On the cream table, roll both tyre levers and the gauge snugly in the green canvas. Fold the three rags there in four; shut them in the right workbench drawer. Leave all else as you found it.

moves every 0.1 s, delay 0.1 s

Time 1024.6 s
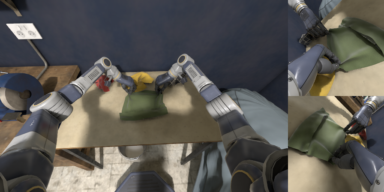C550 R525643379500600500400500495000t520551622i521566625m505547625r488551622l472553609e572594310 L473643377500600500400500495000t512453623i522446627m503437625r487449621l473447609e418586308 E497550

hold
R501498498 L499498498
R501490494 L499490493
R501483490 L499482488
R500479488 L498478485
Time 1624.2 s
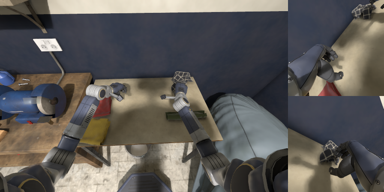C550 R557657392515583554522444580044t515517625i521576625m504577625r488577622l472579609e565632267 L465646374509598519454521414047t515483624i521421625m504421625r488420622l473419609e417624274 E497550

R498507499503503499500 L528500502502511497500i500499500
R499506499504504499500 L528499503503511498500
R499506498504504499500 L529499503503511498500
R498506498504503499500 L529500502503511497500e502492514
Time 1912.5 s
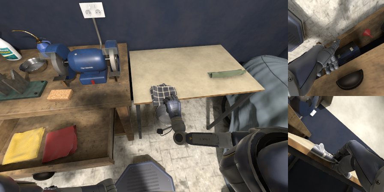C553 R532650352489552584492415552003t515531626i522550626m504550627r488553621l472590609e603604278 L384675250478499598500400499000t564404580i520467603m505464601r492469595l478471572e462634240 E492553

Rt500506498i499498499r500494500
Rt501514496i499493498m500494497
Rt502521493i498489496m501492496l501499500
Rt503526490i498486494m501490495
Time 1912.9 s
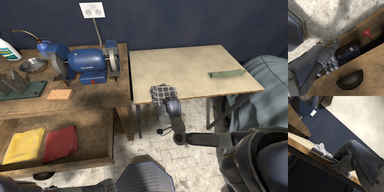C553 R532650352489552585493415552001t515534625i521550626m504550627r487548622l472589609e603604278 L384675250478499598500400499000t564404580i520467603m505464601r492469595l478471572e462634240 E492553

hold
Rl500498500
hold
hold
Rl500499500e501503493
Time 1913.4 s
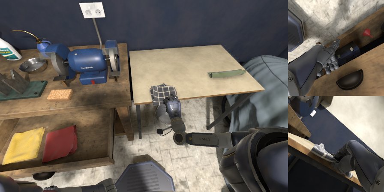C553 R532650352489552585492415552001t514534625i520550626m503550627r487548622l473587609e603604278 L384675250478499598500400499000t564404580i520467603m505464601r492469595l478471572e462634240 E492553

Rl500498500e501509482
Re500513475
Re499513472
R501501500499500500500l500499500e497512473
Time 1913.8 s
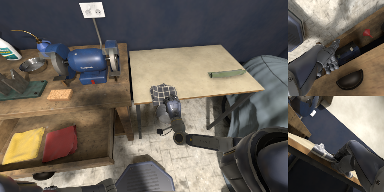C553 R532650352489552585492415552001t514534625i520550626m503550627r487548622l473585609e603609268 L384674250478499598500400499000t564404580i520467603m505464601r492469595l478471572e462634240 E492553

R500495501495500500500e501505480
R500488502491500499500l500499500e507496488
R501483503489500498500m502491495l500499500
R500481502489500499500l500499500
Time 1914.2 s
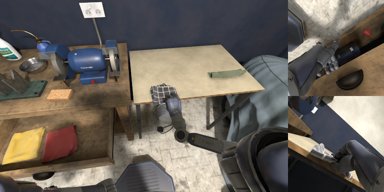C553 R532646353490561578491421561000t514534625i520550626m503549627r487548622l473584609e604608262 L384674250478499598500400499000t564404580i520467603m505464601r492469595l478471572e462634240 E492553

R500481502489500499500l500499500
R500481502489500498500l500499500e505493499
R500480502489500498500l500499500e506491503
R500479501488499498500l500499500
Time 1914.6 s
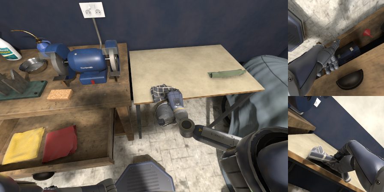C553 R532637354491575565490434575000t515534625i520550626m504549627r487548622l473582609e607604262 L384674250478499598500400499000t564404580i520467603m505464601r492469595l478471572e462634240 E492553

R499478500488498498500l500499500
R500478500488499498500l500499500
R500479500488499498500l500499500
R499479500487498498500l500499500
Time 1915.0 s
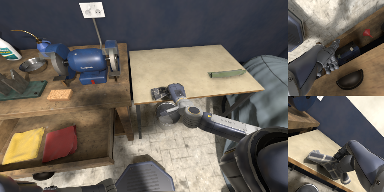C553 R532629353492585552486447584000t515535625i520550626m504549627r487548622l472581609e612592273 L384674250478499598500400499000t564404580i520467603m505464601r492469595l478471572e462634240 E492553

R499479500487498498500l500499500
R499479500488498498500l500499500e503454526
R497481496489497497500l500499500
R494483492490494497500l500499500
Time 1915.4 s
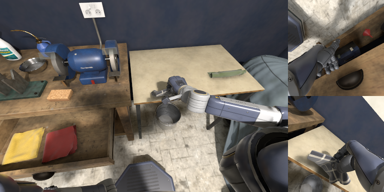C553 R531621352493593535481464591000t515535625i520550626m504549627r487547622l472580609e614573283 L384674250478499598500400499000t564404580i520467603m505464601r492469595l478471572e462634240 E492553

R492485490491492497500l500499500
R492485490491491497500l500499500
R492485490491491497500l500498500
R492485490491492498500
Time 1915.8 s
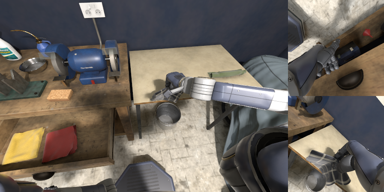C553 R528615348494598521467478592000t515535625i520550626m504549627r487547622l472579609e613556287 L384674250478499597500400499000t564404580i520467603m505464601r492469595l478471572e462634240 E492553

R492485490491492498500
R491485490491492497500l500498500e495478503
R487491488494490498500e496493504
R483499485497487499500e497499505
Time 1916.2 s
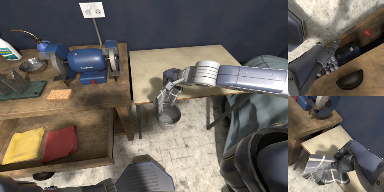C553 R523609343495600509453490587000t515535625i520550626m504549627r487547622l472576609e611546288 L384674250478499597500400499000t564404580i520467603m505464601r492469595l478471572e462634240 E492553

R481503484499486499500l500498500
R480504484499486499500
R479504485499486500500e495508510
R480504485499487500500l500499500e495516511
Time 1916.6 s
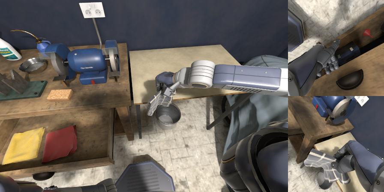C553 R514611336495600506435492575000t515535625i520550626m504549627r487547622l472575609e609548292 L384674250478499597500400499000t564404580i520467603m505464601r492469595l478471572e462634240 E492553

R480504485499487499500l500498500e494516513
R480504485499486499500e492508513
R480503485499486500500e491503512
R480503484499487500500l500498500e489502513
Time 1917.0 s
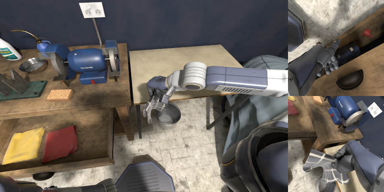C553 R506613331495600504422493563000t515535625i520550626m504549627r487547622l472573609e605552298 L384674250478499597500400499000t564404580i520467603m505464601r492469595l478471572e462634240 E492553

R480503484500486499500e488500514
R480504485500486499500
R480504485499487499500l501498500
R480504485499487500500
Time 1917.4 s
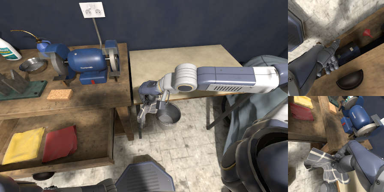C553 R497615324496600502411495545000t516535625i520551626m504549627r487547622l472571609e600553304 L384674250478499597500400499000t564404580i520467603m505464601r492469595l478471572e462634240 E492553

R479506486500486500500
R478509487500486500500l500499500
R478512489500486500500e479505517
R479512489500486499500e480507516
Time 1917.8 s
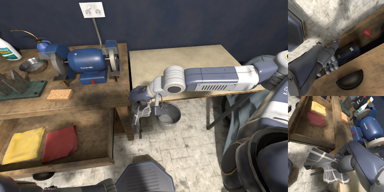C553 R488619319496600501403496525000t516535625i520551626m504549627r487547622l473570609e592556312 L384675250478499598500400499000t564404580i520467603m505464601r492469595l478471572e462634240 E492553

R479512488500487499500l500499500e479511515
R478512488500487500500e478511514 Le500501500
R478511488500486500500
R478511488500486500500l500499500
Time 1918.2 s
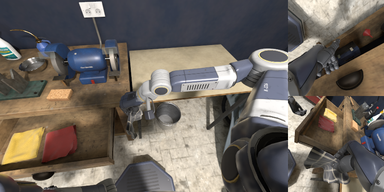C553 R478624314497600500400497505000t516535625i520551626m504549626r487547622l473569609e582560318 L384674250478499598500400499000t564404580i520467603m505464601r492469595l478471572e462634240 E492553

R479512488500487500500
R479512489500487500500
R486508492500491500500l500499500
hold
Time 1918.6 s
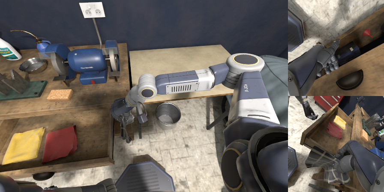C553 R470629310497600499401497487000t516535625i520551626m504549626r487547622l472568609e573566322 L385675250478500597500400500000t564404580i520467603m505464601r492469595l478471572e462634240 E492553

hold
R501499499500500500500l500499500
hold
Rl500499500
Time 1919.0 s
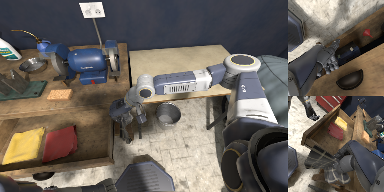C553 R470629310497600499401497486000t516535625i520551626m504549626r487547622l472567609e572566322 L384675250478499597500400499000t564404580i520467603m505464601r492469595l478471572e462634240 E492553

Rl500499500
hold
Rl500499500
hold
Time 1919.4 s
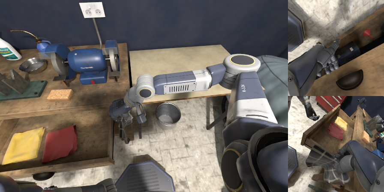C553 R470629310497600499401497487000t516535625i520551626m504549626r488547622l472566609e572566322 L385675250478499598500400499000t564404580i520467603m505464601r492469595l478471572e462634240 E492553

Rl500499500
hold
Rl501499500
Rl501499500
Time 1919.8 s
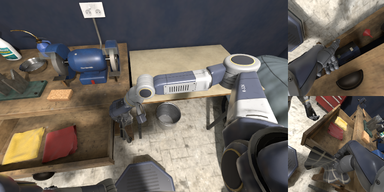C553 R470629310497600499401497487000t516535625i520551626m504549626r488547622l472565609e573566322 L385675250478499598500400499000t564404580i520467603m505464601r492469595l478471572e462634240 E492553

hold
Rl500499500
hold
Rl500499500
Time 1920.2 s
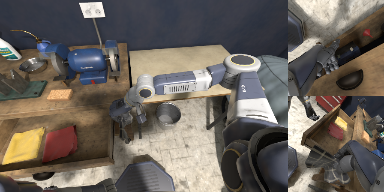C553 R470629310497600499401497487000t516535625i520551626m504549626r488547621l472564609e573566322 L385675250478499598500400499000t564404580i520467603m505464601r492469595l478471572e462634240 E492553

Rl500499500
hold
Rl500499500
Rl501498500
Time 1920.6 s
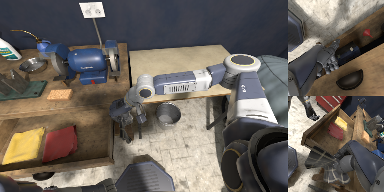C553 R470629310497600499401497487000t516535625i520551626m504549626r488547621l472564609e573566322 L385675250478499598500400499000t564404580i520467603m505464601r492469595l478471572e462634240 E492553

hold
hold
R497508499500500499500l500499500e494501502
R493516498l500499500e488502504
R491520498501500498500e485508504
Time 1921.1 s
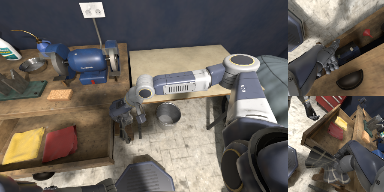C553 R469632310498600499401498486000t516535625i520551626m504549626r488547621l472562609e570567323 L384675250478499598500400499000t564404580i520467603m505464601r492469595l478471572e462634240 E492553

R490519499501500498500l501498500e484508504
R487514498501500497500
R485510497501500496500
R483508496501500496500l500498499
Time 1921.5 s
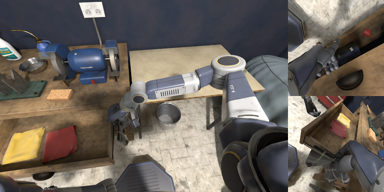C553 R463639310503600500401503486000t516535625i520551626m504549626r488547621l473560610e561568325 L385674250478499597500400499000t564404580i520467603m505464601r492469595l478471572e462634240 E492553

R483508496501500496500
R483508496501500496500
R484508497501500496500
R484506497501500496500
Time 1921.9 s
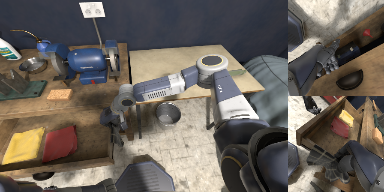C553 R455643309510599501401510486000t516535625i520551626m504549626r488547621l472559609e549570326 L385674250478499597500400499000t564404580i520467603m505464601r492469595l478471572e462634240 E492553

R484503497501500496500e475496500
R484502496501500496500
R484503496501500496500
R484503496501500496500
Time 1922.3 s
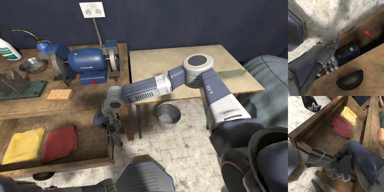C553 R449645308516599502402516486000t516535625i520551626m504549626r488547621l472559609e538569326 L385674250478499597500400499000t564404580i520467603m505464601r492469595l478471572e462634240 E492553

R484502497501500496500
R484502497501500496500
R485504497501500496500
R485505497501500496500e475500493
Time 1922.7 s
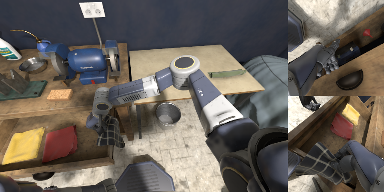C553 R442646307522597503404523487000t516535625i520551626m504549626r488547622l472559609e528570324 L385674250478499597500400499000t564404580i520467603m505464601r492469595l478471572e462634240 E492553

R485506497501500496500e475500492
R486507497501500497500
R486507496500500497500
R486507497501500496500
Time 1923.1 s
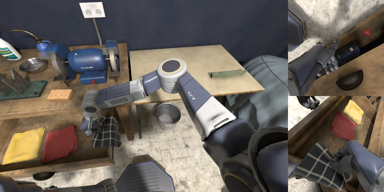C553 R435650306529596504405529487000t516535625i520551626m504549626r488547622l472559609e518571320 L385675250478499597500400499000t564404580i520467603m505464601r492469595l478471572e462634240 E492553

R487506497501500497500
R492503497
R498501499500500500500
hold
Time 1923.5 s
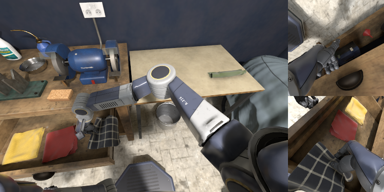C553 R431652305532595504406532487000t516535625i520551626m504549626r488547622l472559609e513572318 L385675250478499597500400499000t564404580i520467603m505464601r492469595l478471572e463634240 E492553

hold
hold
R501499499
hold
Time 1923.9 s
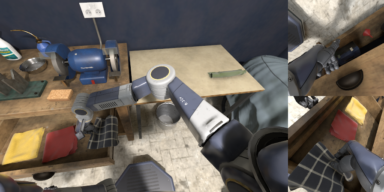C553 R431652305532595504406532487000t516535625i520551626m504549626r488547622l472559609e513573318 L385675250478499598500400499000t564404580i520467603m505464601r492469595l478471572e463634240 E492553

hold
hold
hold
hold
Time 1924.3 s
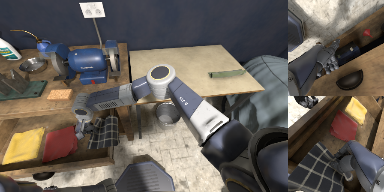C553 R431652305532595504406532487000t516535625i520551626m504549626r488547622l472559609e513572318 L385675250478499598500400499000t564404580i520467603m505464601r492469595l478471572e463634240 E492553

hold
hold
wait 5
R496504499
R490509498501500499500
